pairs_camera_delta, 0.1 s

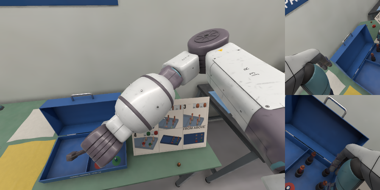R -146 221 528, 3 72 69, -19 -67 71, 34, tips 21 31 153, 30 85 155, 5 85 155. L -553 86 341, -1 74 68, -28 65 -71, 119, tips 22 14 152, 30 -130 154, 6 -130 154. Base. Head -10 42. Camera 649, 0 -74 -67

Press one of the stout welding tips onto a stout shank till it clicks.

R: position x=+4 y=-35 z=-27 rotation rx=-0.9 ry=+2.0 rz=+2.6 grip=+1 thumb thumb_x=+0 thumb_y=+0 thumb_z=+0 index index_x=+0 index_y=+0 index_z=+0 middle middle_x=+0 middle_y=+0 middle_z=+0 | L: position x=+0 y=+0 z=+0 | base forward=+0 left=+0 turn_left=+0.0
